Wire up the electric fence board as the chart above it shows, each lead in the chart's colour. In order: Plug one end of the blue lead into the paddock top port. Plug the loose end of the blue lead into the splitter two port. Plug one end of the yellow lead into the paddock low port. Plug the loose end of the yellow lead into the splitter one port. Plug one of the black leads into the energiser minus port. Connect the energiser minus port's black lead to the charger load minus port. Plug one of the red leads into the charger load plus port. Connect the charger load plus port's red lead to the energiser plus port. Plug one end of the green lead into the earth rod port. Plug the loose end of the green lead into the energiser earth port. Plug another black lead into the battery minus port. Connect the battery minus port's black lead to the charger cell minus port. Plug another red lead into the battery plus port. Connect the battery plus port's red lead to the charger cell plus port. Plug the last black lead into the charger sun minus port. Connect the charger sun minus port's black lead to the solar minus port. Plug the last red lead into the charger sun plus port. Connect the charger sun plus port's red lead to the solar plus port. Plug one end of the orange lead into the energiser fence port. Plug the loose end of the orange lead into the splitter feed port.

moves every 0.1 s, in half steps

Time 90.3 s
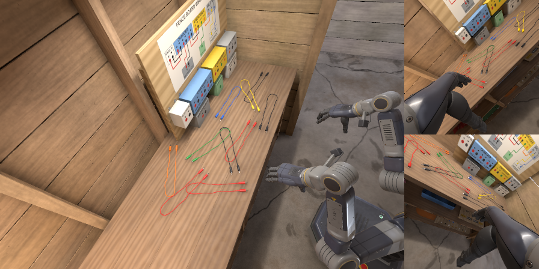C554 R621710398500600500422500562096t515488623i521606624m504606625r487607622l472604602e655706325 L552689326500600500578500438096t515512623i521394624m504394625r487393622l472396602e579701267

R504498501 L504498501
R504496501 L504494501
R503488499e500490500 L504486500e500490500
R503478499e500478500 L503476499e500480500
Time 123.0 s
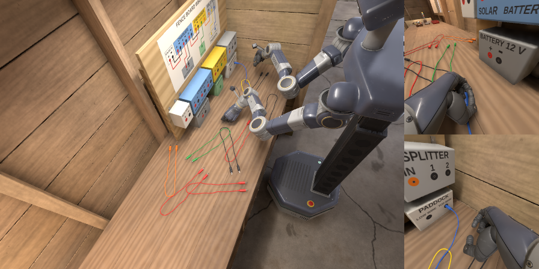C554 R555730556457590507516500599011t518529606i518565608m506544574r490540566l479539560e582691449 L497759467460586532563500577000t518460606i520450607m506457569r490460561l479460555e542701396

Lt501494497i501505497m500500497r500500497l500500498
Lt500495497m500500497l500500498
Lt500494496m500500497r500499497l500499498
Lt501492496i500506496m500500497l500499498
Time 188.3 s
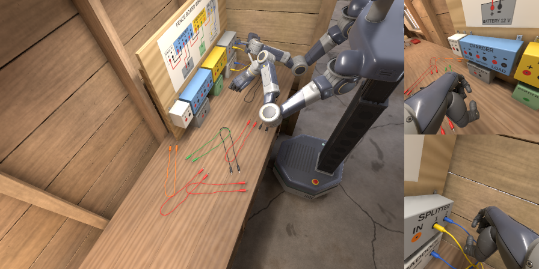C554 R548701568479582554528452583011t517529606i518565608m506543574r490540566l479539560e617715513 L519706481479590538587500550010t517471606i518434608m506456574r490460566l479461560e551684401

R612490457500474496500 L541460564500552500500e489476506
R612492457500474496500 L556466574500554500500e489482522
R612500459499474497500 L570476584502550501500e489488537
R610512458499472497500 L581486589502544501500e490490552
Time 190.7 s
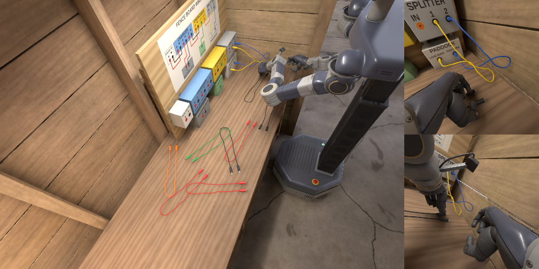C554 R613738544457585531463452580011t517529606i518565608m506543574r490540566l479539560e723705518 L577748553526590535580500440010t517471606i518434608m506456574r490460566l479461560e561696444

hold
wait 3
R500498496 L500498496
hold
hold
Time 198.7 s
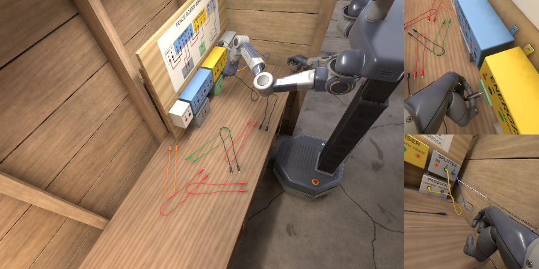C554 R613738544457585531463452580011t517529606i518565608m506543574r490540566l479539560e723705518 L505712520480579558538451579001t519465606i519443608m506455563r490457556l478458551e550674441

hold
hold
hold
L494496504496498494500
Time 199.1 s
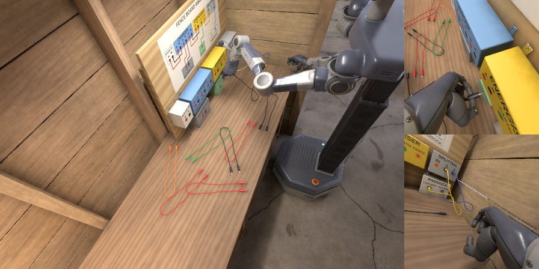C554 R613738544457585531463452580011t517529606i518565608m506543574r490540566l479539560e723705518 L505712521480579558538451579001t518465606i519443608m506455563r490457556l478458551e550674441

L488494508493498486500
L488496508496498490500
L490498504
L491498501
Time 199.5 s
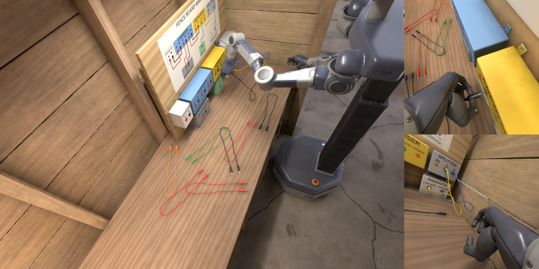C554 R612738544457585531463452580011t517529606i518565608m506543574r490540566l479539560e723705518 L502712523484582556534452581001t518465606i519443608m506455563r490457556l478458551e552670447

L493498501
L493498501
L495498502
L496498500t501494497
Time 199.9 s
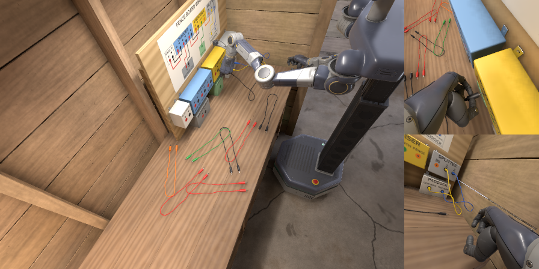C554 R613738543457585531463452580011t517529606i518565608m506543574r490540566l479539560e723705518 L501712523484582556534452581001t518465606i519443608m506455563r490457556l478458551e552670448

Lt501493496i501507496
Lt501492496i501508496
Lt501491496i501509495
Lt502487493i502513492r500500501
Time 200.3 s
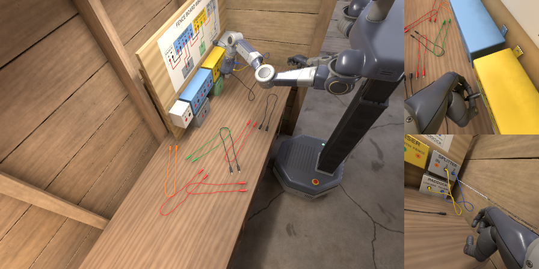C554 R613738543457585531463452580011t517529606i518565608m506543574r490540566l479539560e723705518 L500712523484582556534452581001t518465606i519443608m506455563r490457556l478458551e552670448

L495498502t504478486i505521485m500500501l500500501
L489496506t505471479i507526478
L485494509
L487494512i507527477m500500499l500500499
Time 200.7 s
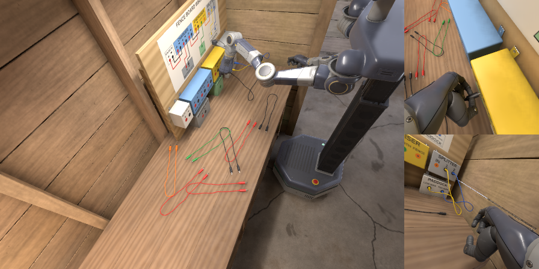C554 R613738543456585531463452580011t517529606i518565608m506543574r490540566l479539560e723705518 L500712524485582555534452581000t518463606i518442608m506455564r490457557l478458552e553668451

L482492512i507528476r499500499
L481492514
L482492512
L485492511
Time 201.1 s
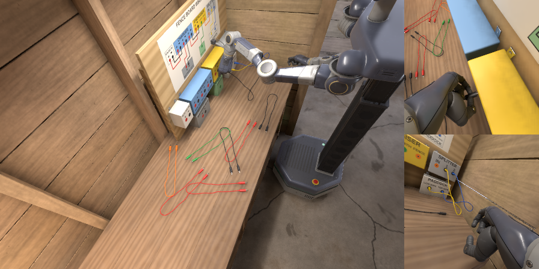C554 R613738543456584531463452580011t517529606i518565608m506543574r490540566l479539560e723705518 L498711525485582555533452581000t515461605i518440608m506455563r489457556l478458551e554667454

hold
hold
L497498501
L503502493
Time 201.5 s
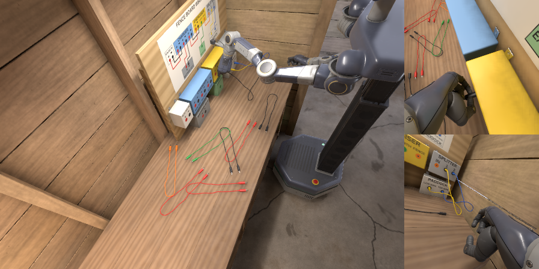C554 R613738543456585531463452580011t517529606i518565608m506543574r490540566l479539560e723705518 L498711525484582556534452581000t515461605i518440609m506455563r489457556l478458551e554667453

L506502490
L509502489
hold
hold
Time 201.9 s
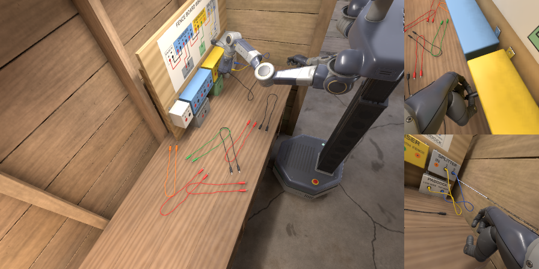C554 R612738544457585531463452580011t517529606i518565608m506543574r490540566l479539560e723705518 L498712525484581556535452580000t517461606i518440608m506455563r489457556l478458551e553669450

Lt504475478
hold
L504498495500500500500
hold
hold
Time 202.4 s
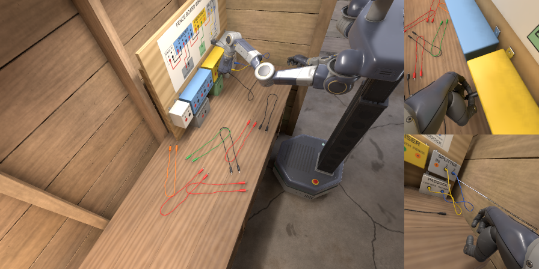C554 R612738544457585531463452580011t517529606i518565608m506543574r490540566l479539560e723705518 L498711525484581556535452580000t517461606i518440608m506455563r489457556l478458551e553669450

hold
Lt504477483i506527481
Lt501490494i502513494
Lt500501500i500500501
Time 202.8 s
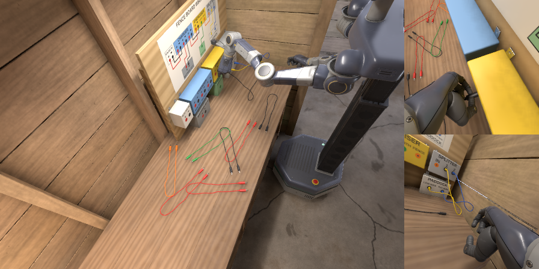C554 R612738544457585531463452580011t517529606i518565608m506543574r490540566l479539560e723705518 L498711525484581556535452580000t517462606i518441609m506455563r489457556l478458551e553669450

L504498495t500502500i500498500
Lt501502499i500496499
Lt500503499i500496499
Lt500508501i499493499m500501504r500501504l501501503
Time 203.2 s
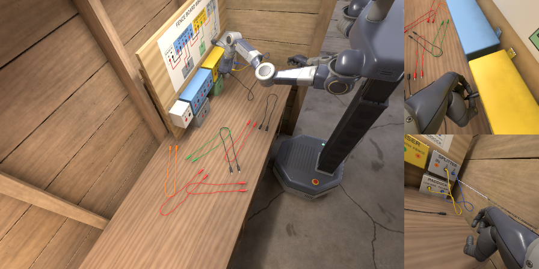C554 R613738544457585531463452580011t517529606i518565608m506543574r490540566l479539560e723705518 L499711524484581556535452580004t517465606i518437608m506455563r489457556l478458551e553669450

Li499497499m500502507
Lt500504500m500502508r501502507l501502506
Lm500500506r500500504
Li500501500m500499505r500499503l500500503
